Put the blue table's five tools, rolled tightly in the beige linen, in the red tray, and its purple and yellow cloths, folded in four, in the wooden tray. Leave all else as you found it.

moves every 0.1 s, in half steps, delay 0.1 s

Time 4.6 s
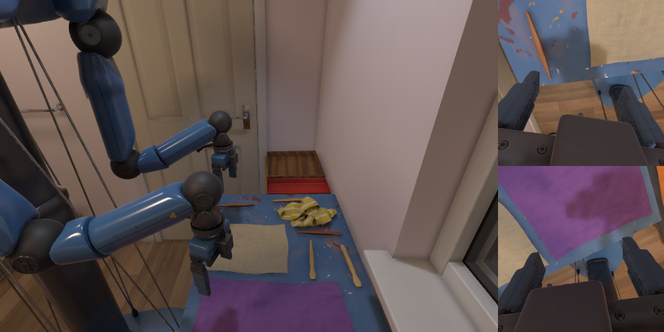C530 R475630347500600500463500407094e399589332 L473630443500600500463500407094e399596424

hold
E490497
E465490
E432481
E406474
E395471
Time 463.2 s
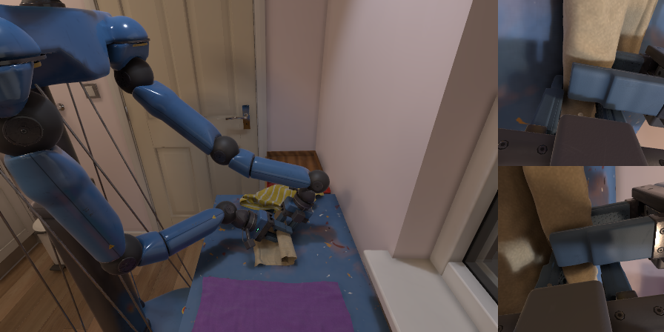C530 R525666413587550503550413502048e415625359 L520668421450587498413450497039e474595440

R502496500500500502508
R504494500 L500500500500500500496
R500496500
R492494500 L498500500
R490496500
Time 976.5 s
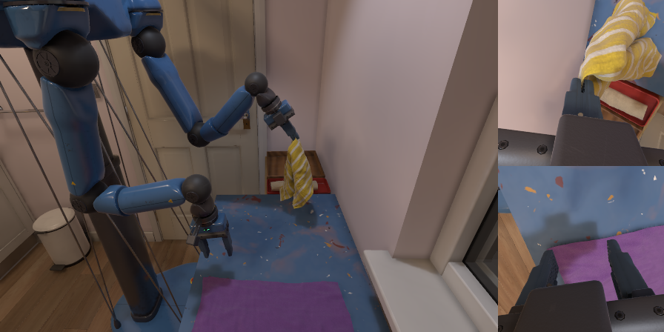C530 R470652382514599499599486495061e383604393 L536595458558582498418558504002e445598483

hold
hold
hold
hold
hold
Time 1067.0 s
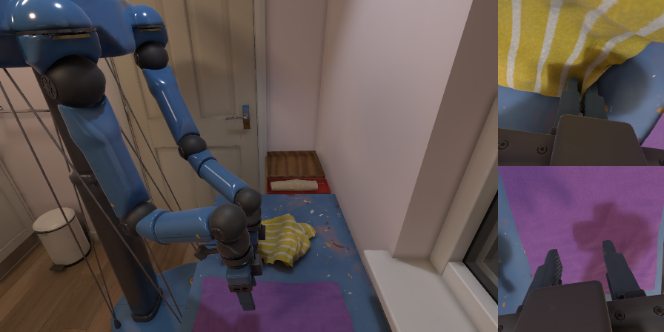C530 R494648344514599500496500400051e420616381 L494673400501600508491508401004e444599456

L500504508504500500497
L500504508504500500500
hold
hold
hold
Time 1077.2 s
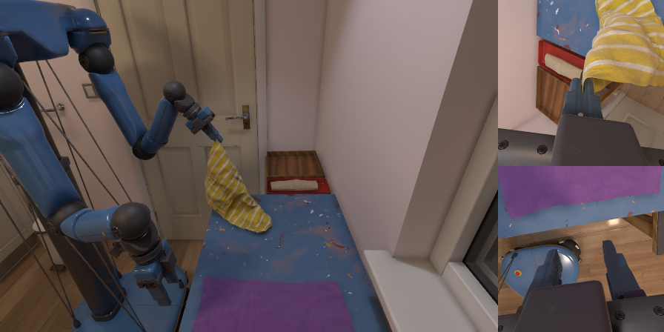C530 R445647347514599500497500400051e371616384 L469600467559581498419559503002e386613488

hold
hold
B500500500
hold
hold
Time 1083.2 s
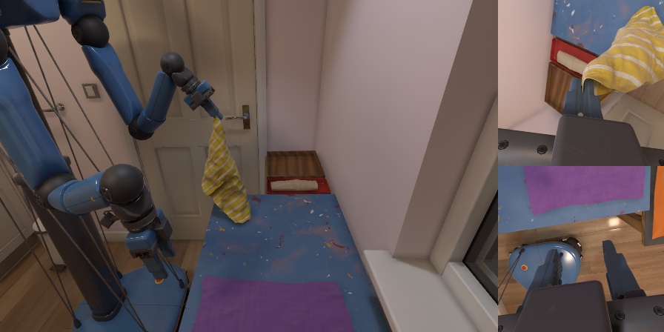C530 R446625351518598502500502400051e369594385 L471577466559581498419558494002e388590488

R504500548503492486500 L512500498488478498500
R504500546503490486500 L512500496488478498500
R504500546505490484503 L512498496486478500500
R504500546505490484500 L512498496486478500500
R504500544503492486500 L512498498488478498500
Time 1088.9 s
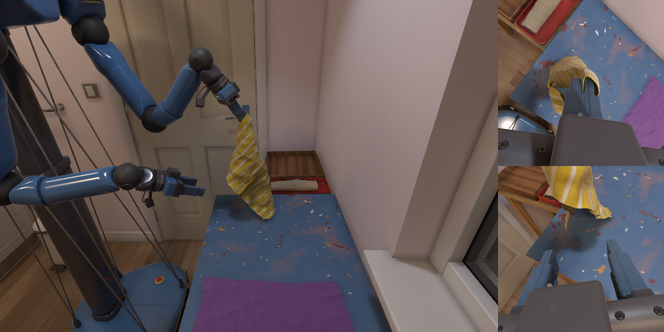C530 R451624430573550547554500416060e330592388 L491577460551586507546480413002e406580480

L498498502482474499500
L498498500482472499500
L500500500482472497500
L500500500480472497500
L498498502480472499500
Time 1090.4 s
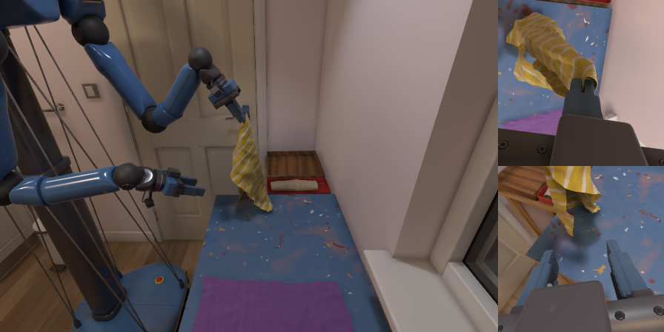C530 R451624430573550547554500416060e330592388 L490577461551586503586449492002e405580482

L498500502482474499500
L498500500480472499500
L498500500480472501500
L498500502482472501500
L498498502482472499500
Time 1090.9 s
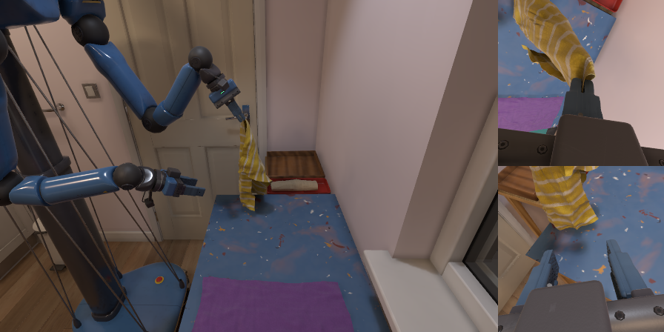C530 R451624430573550547554500416060e330592388 L490577462551586500584451524002e405581483

L498498502482472499500
L498500502482472501500
L498500500482474501500
L498500500482474499500
L498500502482472499500
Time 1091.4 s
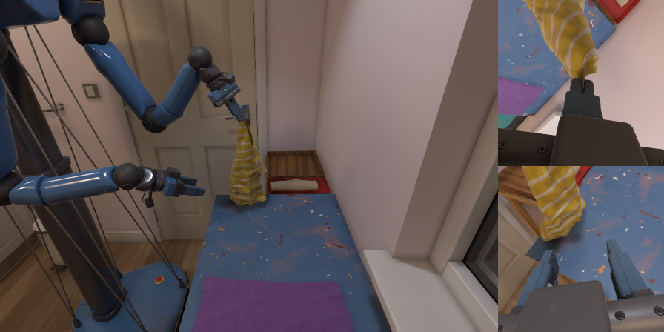C530 R451624430573550547554500416060e330592388 L489577462551586499573458554002e404581483

L500498502482474501500
L500498500490484500500
hold
hold
hold
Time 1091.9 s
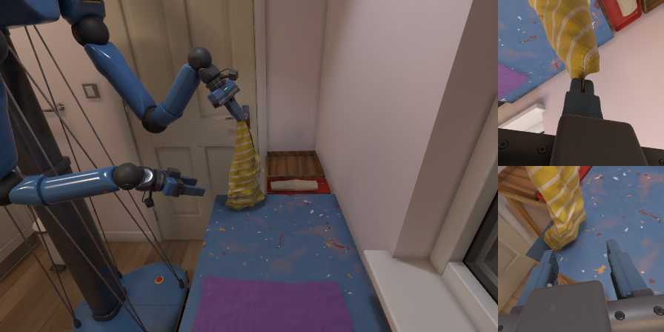C530 R451624430573550547554500416060e330592388 L489577462551586498564463568002e404581484

hold
hold
hold
hold
hold
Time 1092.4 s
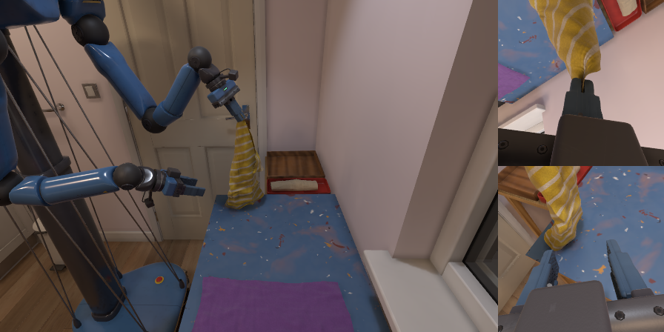C530 R451624430573550547554500416060e330592388 L489577462551586498564463568002e404581484

hold
hold
hold
hold
hold
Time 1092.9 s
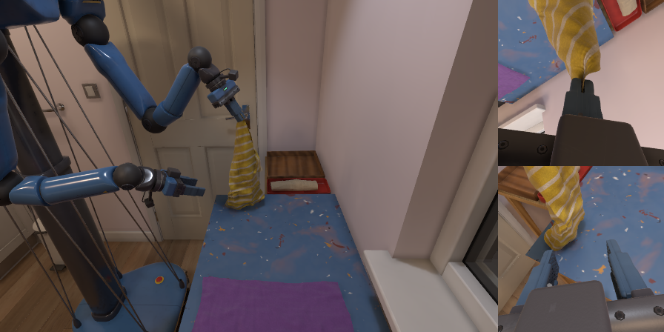C530 R451624430573550547554500416060e330592388 L489577462551586498564463568002e404581484

L516492499506512498500
L530484499514524498500
L536482499518528497500
L536482497518528497500
L534482497518528497500
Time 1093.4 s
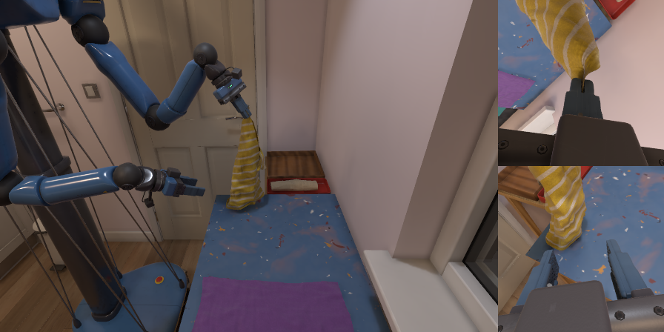C530 R451624430573550547554500416060e330592388 L497573462553585498575455549002e410578482

L534484497518528497500
L532484497518528495500
L532486499518528495500
L532486499518528497500
L532488497518528497500
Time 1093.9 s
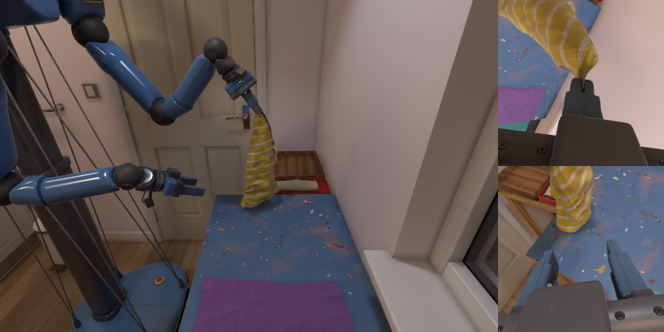C530 R451624430573550547554500416060e330592388 L506569461554584498583447518002e416572481

L532490497518528495500
L532492497518528495500
L532492497520528497500
L530492497520528497500
L530494497518528497500
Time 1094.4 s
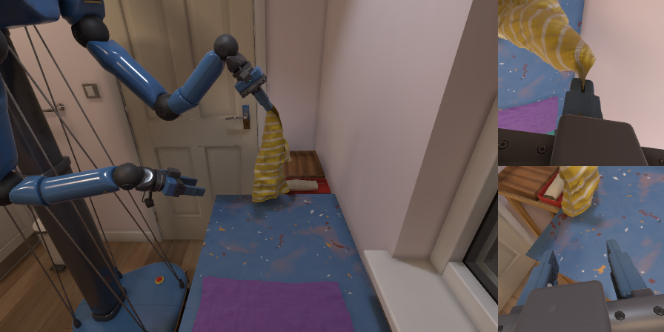C530 R451624430573550547554500416060e330592388 L515567460556583499582444485002e421567480

L530498497516528497500
L530498497518528497500
L532500497520528497500
L534500497520528499500
L534500497518526499500
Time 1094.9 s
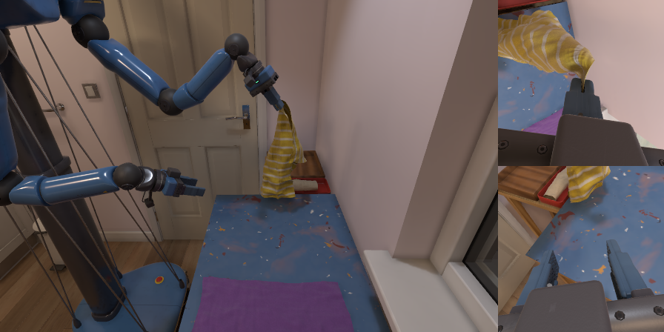C530 R451624430573550547554500416060e330592388 L524567459557582498572449454002e426562480

L536500497518526497500
L536502497518528499500
L534502497520528499500
L534500497520528497500
L532502497518528497500
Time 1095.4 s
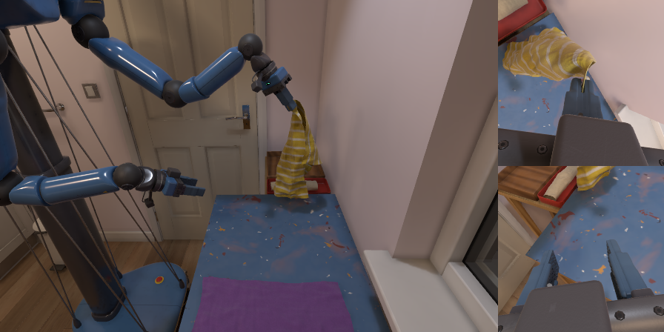C530 R451624430573550547554500416060e330592388 L534568458557582498556459428002e432555480

L530502497518528499500
L528504497520526499500
L526504499520526499500
L522504497518528499500
L516506497518528499500
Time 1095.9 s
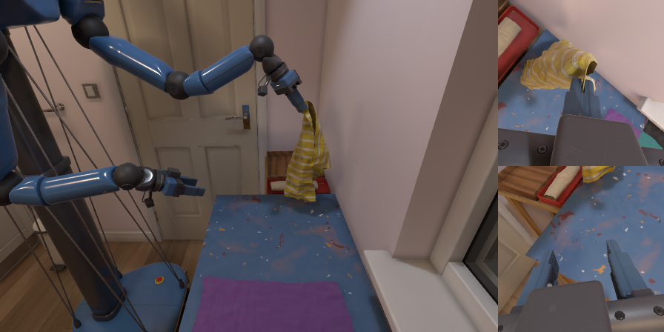C530 R451624430573550547554500416060e330592388 L542569458557582498534474410002e436548479

L510506500520528497500
L506508502518526497500
L500512500514518500500
L494514500508512502500
L494510500
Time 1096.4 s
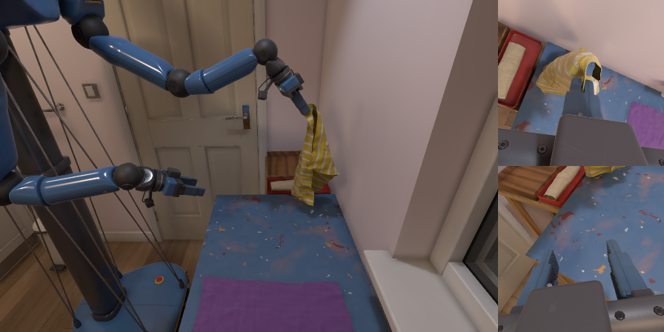C530 R451624430573550547554500416060e330592388 L543572457557582498514487402002e436548479

hold
L498500500500500500500
hold
hold
L492512500504504502500
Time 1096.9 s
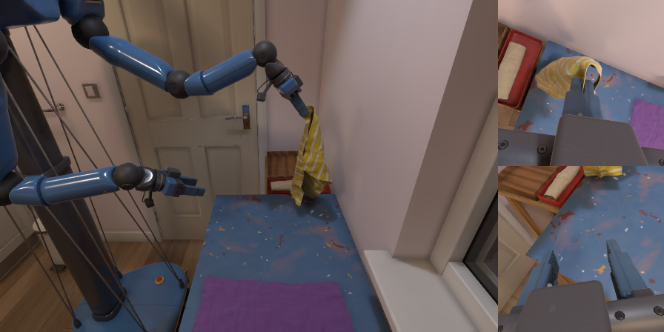C530 R451624430573550547554500416060e330592388 L543573458557582497513488402002e436548479

L482528501506508502500
L474536501506510502500
L472536501506510502500
L470532501506508502500
L470530501506510502500
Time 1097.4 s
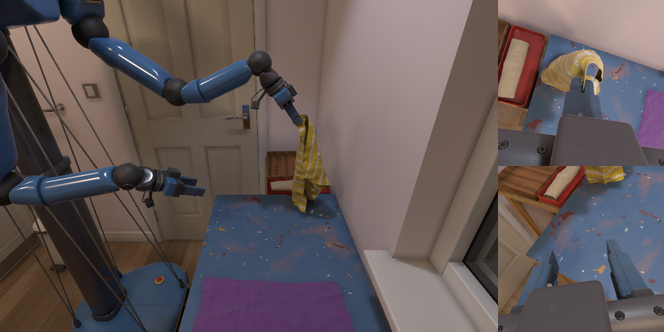C530 R451624430573550547554500416060e330592388 L536582458555584498506493400002e430557480

L468526501508512502500
L466520501510514500500
L464516501510516500500
L460516501510516500500
L456516502510516500500
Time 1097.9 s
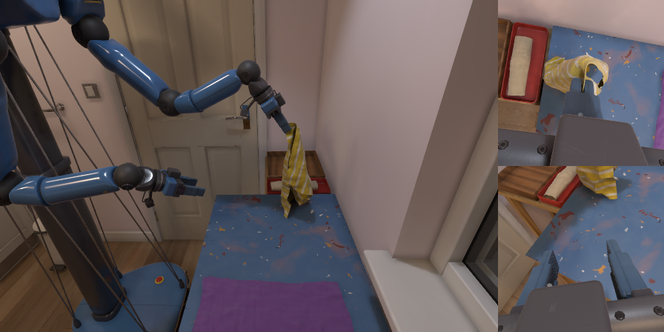C530 R451624430573550547554500416060e330592388 L526588458555584497492502400002e422567481

L454514502510514500500
L452514504512514500500
L452514504512516500500
L450512502510516502500
L450512500510516502500
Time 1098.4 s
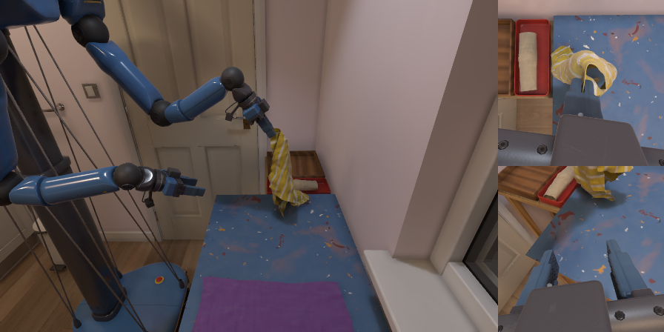C530 R451624430573550547554500416060e330592388 L512592459554584498476513404002e412576483

L452514502510516500500
L454514504510516500500
L454512502510516500500
L456512502512518500500
L456514502512518500500
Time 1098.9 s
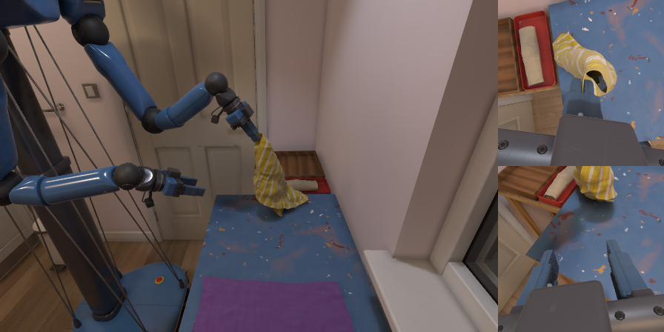C530 R451624430573550547554500416060e330592388 L500596459555584498462522410002e401583485

L456514502512518500500
L456512502512518500500
L456512502512518500500
L454514502512520500500
L456514502512520500500
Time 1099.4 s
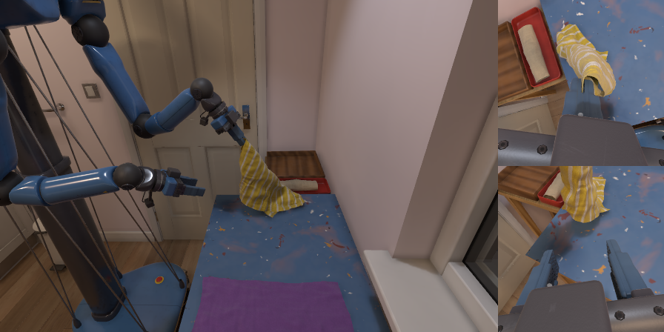C530 R451624430573550547554500416060e330592388 L487599460555584497447532422002e390589488

L456512502512518500500
L456512502514518502500
L456512502514518501500
L458512503512518500500
L472508503506512500500
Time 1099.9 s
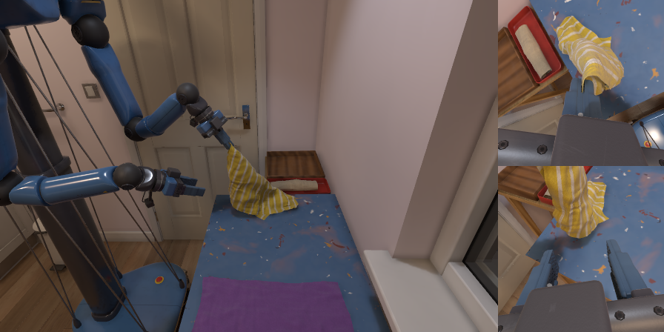C530 R451624430573550547554500416060e330592388 L475603461554584498434541437002e380593491

L490502500502504500500
hold
hold
hold
hold
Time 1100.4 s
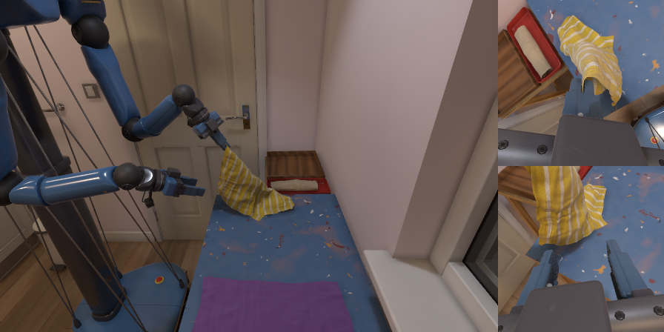C530 R451625430573550547554500416060e330592388 L474603461554584498433542439002e379593491

hold
hold
R496510486500504500500 L502498490496498500500
R493520472500508500500 L503496478494494500500
R491522466500508500500 L503494474492492500500
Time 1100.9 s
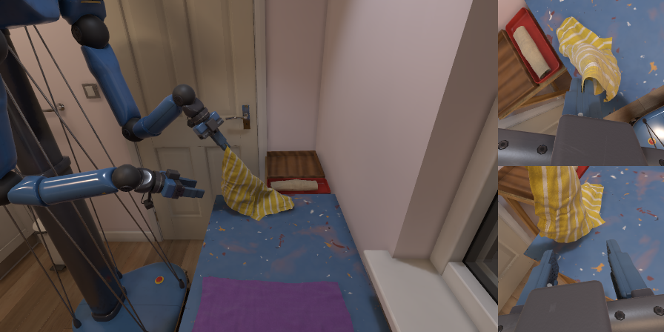C530 R450627426574550544551500414060e328591388 L474603457554584497435540435002e380593490

R491520464498508500497 L503494476492492500500
R489520466498508500500 L503496476492494502500
R489522468500508500500 L503496476492494502500
R491524468500510502496 L505494476492494500500
R491522466500510502500 L505494476494494500500
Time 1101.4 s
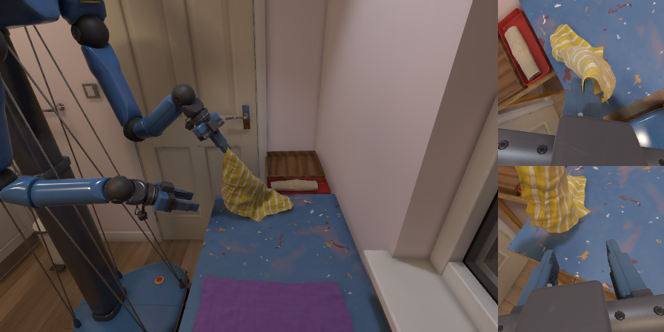C530 R448633418577551538544500410056e324590391 L475602451554584494439534429002e383591488

R489522466500508500500 L503496476494492500500
R489522466498508500500 L503496476492492500500
R491520466498508502500 L503494476492494500500
R491522468500508502497 L503494476492494500500
R489522468500510500500 L505496476492492502500
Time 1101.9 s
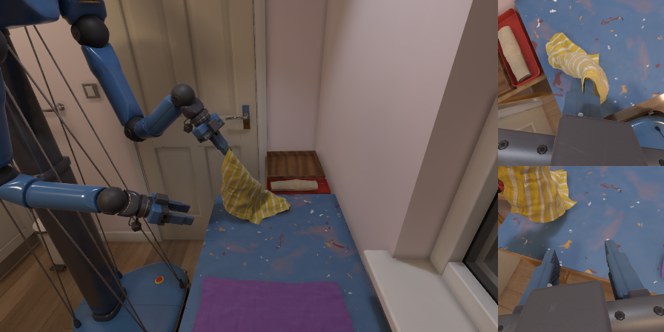C530 R445639408579552532537500407053e321589395 L476600445554584492444529423002e385590485

R489522466500510500500 L505496476492492502500
R491522466498508502500 L503496478492494500500
R491522466498508502500 L503494476492494500500
R489522466500508500500 L503494476492492500500
R489520470500508500497 L503494476492492500500
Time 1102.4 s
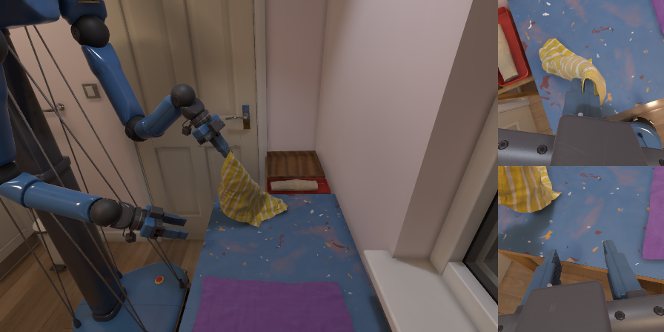C530 R442645399581552525529500404053e320588400 L478599438554584490449522417002e388589482

R493512482 L503496476492492500500
R498504494 L505496476492494500500
L505494476492494500500
R500498500500502500500 L503494476492492502500
L503496476494492502500
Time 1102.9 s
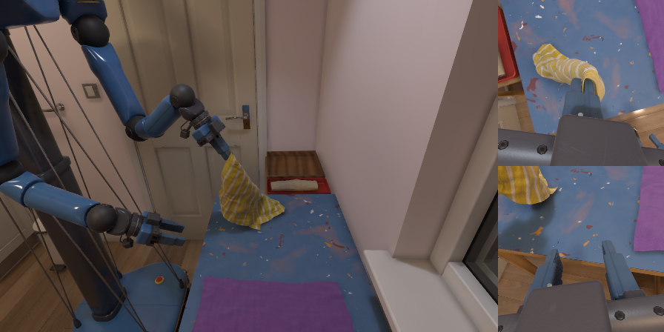C530 R441647397582553523527500404050e320588401 L479598431554584488455516412002e390587479

L503494476492494500500
L503494476492494500500
L503496478494494500500
L504498488496496500500
hold
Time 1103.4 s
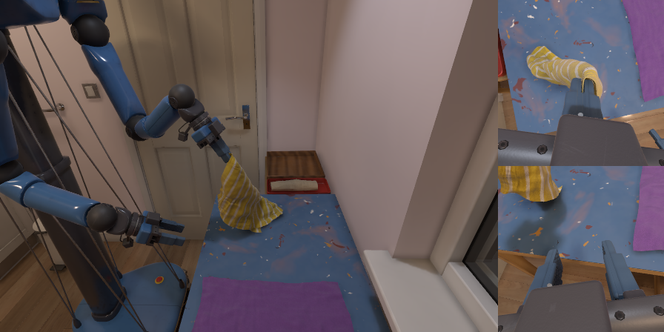C530 R441647397582553523527500404050e320588401 L480597425554583486460510409002e392586476

hold
hold
R500500500 L498498500
hold
L500500498 B500501500
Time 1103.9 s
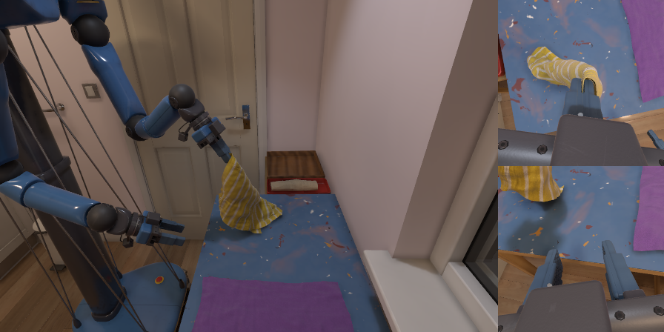C530 R441647397582553523527500404050e320588401 L480597425554583486460510409002e392586476

L500500496 B500502500
L500498492 B500504500
L500498490 B500506500
L500500488 B500507500
L498500486 B500508499
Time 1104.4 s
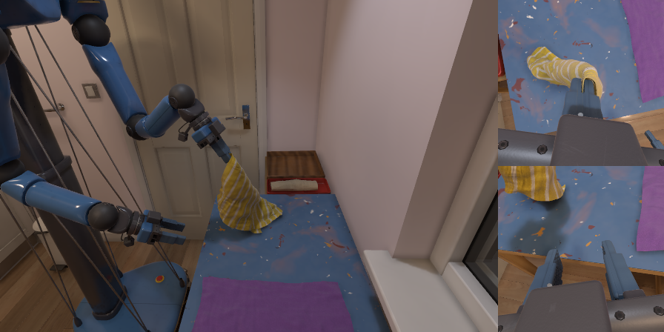C530 R441647400582553523527500404050e320588403 L480597425554583486460510409002e392585477

L497500482 B500510499
L499500478 B501511500
L499498478 B501512500
L499498476 B500513499
L499500474 B500514499
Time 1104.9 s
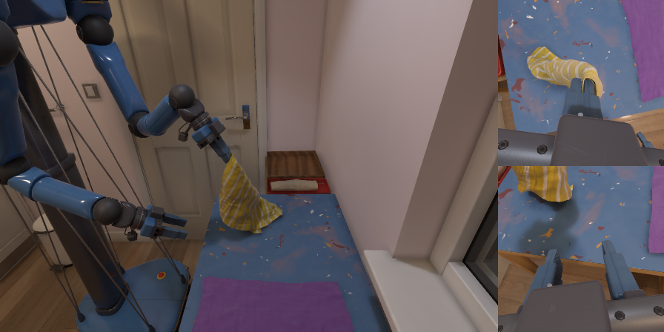C530 R442647405582553522526500404050e321588410 L480597425554583486460510409002e394583480

L497498472 B500514499
L497498470 B500515500
L497500470500498500500 B500516500
L499500470 B501516499
L499498470 B501516499
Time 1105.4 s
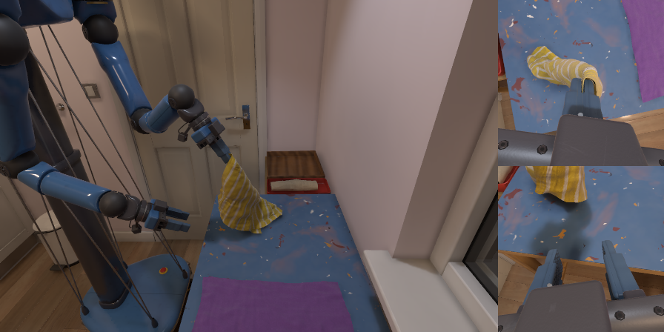C530 R442647414582553522526500403050e321588418 L480597425554583486461511409002e396581483

L499500468 B500516499
L499500470 B500516499
L497498470 B501515499
L497498470 B501515500
L499500472 B500514500
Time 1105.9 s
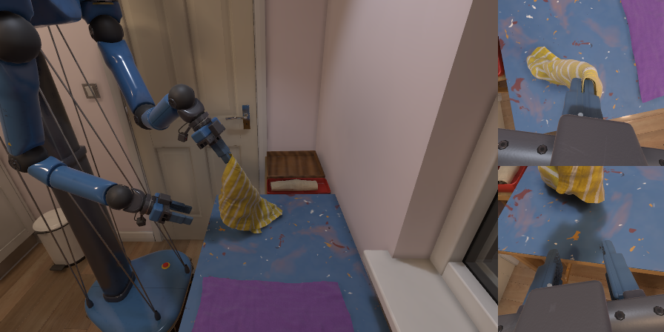C530 R442647423582553522526500403050e322588427 L480597425554583486460511409002e398578487

L499500474 B500513499
L497500476 B500513499
L497498476 B500512500
L499498480 B500510500
L499500482 B500509499
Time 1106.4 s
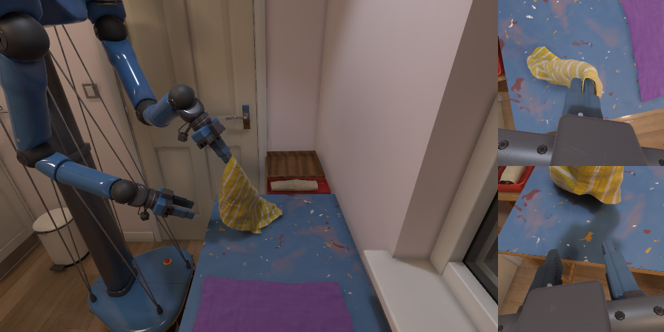C530 R443647429582553522526500403050e322588434 L480597425554583486460510409002e399575490

L499498482 B500508499
L497498486 B500507500
L498500492 B501505500
L500500494 B501503500
hold
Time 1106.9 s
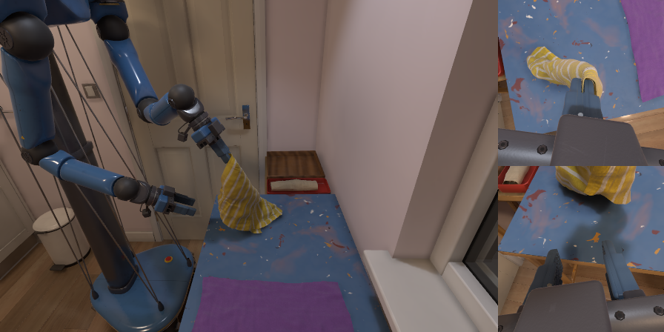C530 R443647432582553522526500403050e322588437 L480597425554583486460510409002e400574491

hold
hold
hold
hold
hold
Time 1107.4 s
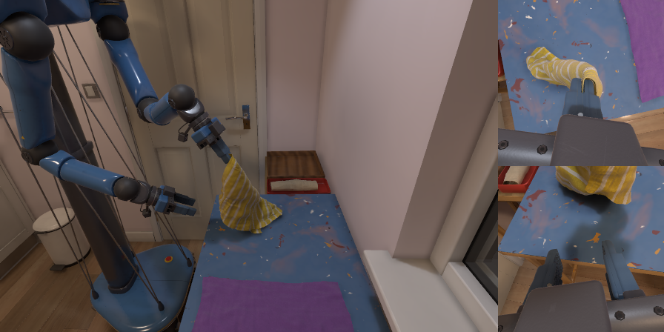C530 R443647432582553522526500403050e322588437 L480597424554583486460510409002e400573491

hold
hold
hold
R502496506500508502500
R505492512500516504500
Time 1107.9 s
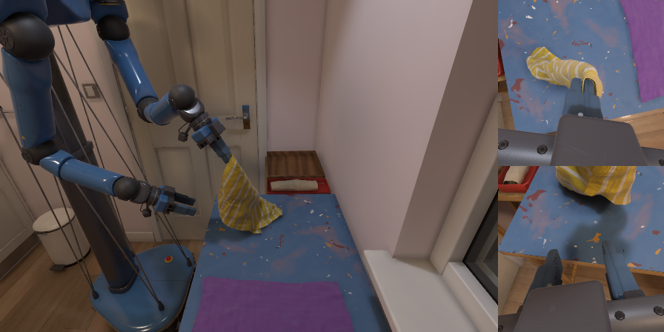C530 R443647432582553520523500403050e321588436 L480597424554583486460510409002e400574491

R505486516500518502500
R507486514500518500500
R507488514500518500500
R507488514500516502500
R509488514500516502500
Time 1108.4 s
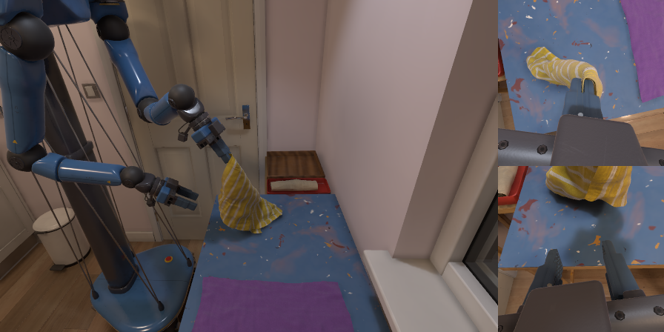C530 R445643437583555506507500400050e320588425 L480597424554583486460510409002e400574491

R509488512500522502500
R511484512500526502500
R510484510500528502500
R512486509500528502500
R512488505500530502500
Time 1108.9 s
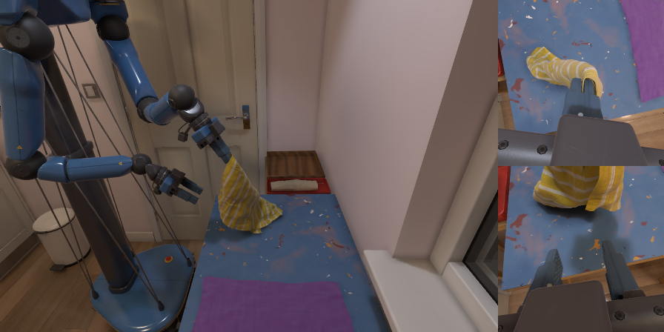C530 R448640440581556486484500401050e328590416 L480597424554583486460510409002e400574491

R512490503500530502500
R512492501500528500500
R512492497500528498500
R512492497498528496500
R512492497498526496500
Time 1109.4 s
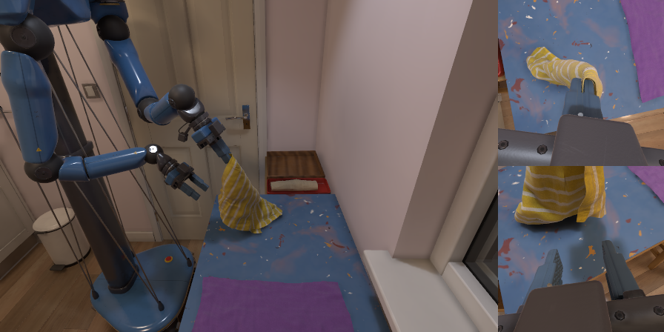C530 R451637440575555464457500410050e340593418 L480597424554583486460510409002e400573491

R514494497498526496500
R514494497498526496500
R514494495498526498500
R516494495498528498500
R516496497498528496500
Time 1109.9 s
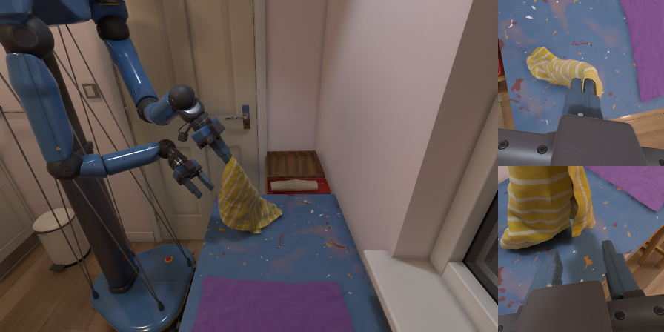C530 R455636439565552445435500424050e352595425 L480597424554583486460510409002e400573491

R514498497498526496500
R510498498498516498500
hold
hold
hold
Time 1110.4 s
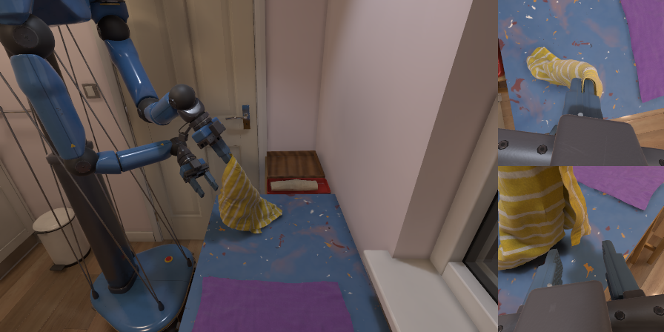C530 R457635438558550436426500433050e358595430 L480597424554583486460510409002e400573491

hold
R511508487
R523518475
R527520471
R525518473500500500497
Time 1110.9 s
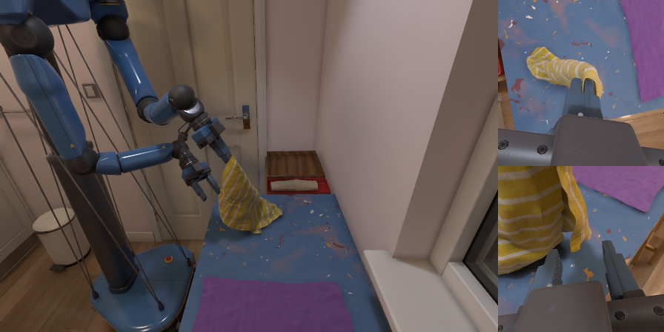C530 R461639434558550436426500433050e360595430 L480597424554583486460510409002e400574491

R521518475500500500497
R519516477
R517512481
R513510485
R510508490
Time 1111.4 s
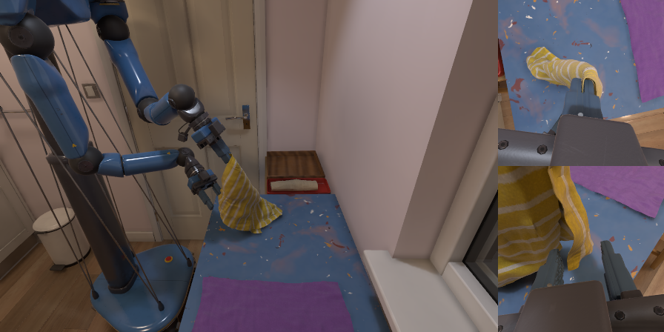C530 R467643428558550436426500433047e362595431 L480597424554583486460510409002e400574491

R506506494
hold
hold
R500498500500500500494
hold
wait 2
